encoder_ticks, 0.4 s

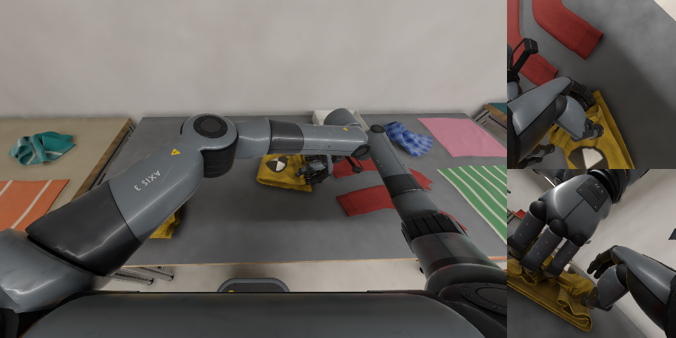R joints 28 41 -11 65 129 -82 -88, 591 -203 856, 11 76 -64, 9 64 76, 42, tips 17 17 123, 26 76 125, 6 76 124, -15 76 121. L joints 93 -6 -85 56 92 -82 -10, 478 -185 857, 0 66 -75, -1 75 66, 42, tips 17 -17 124, 26 -76 124, 6 -76 125, -15 -76 121. Torso joints 609. Base. Head 0 52. Camera 125 0 1356, 62 0 -79, 0 -100 0
2371,2509,1928,2791,3518,1117,1049,42,17,17,123,26,76,125,6,76,124,-15,76,121,3102,1978,1078,2688,3096,1118,1937,42,17,-17,124,26,-76,124,6,-76,125,-15,-76,121,609,0,0,2048,2047,2640

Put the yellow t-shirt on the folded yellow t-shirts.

2368,2523,1936,2793,3518,1106,1054,42,17,17,123,26,76,125,6,76,124,-16,76,121,3100,1986,1093,2700,3094,1138,1959,43,17,-17,123,26,-76,124,6,-77,125,-15,-75,121,609,0,0,2048,2048,2640
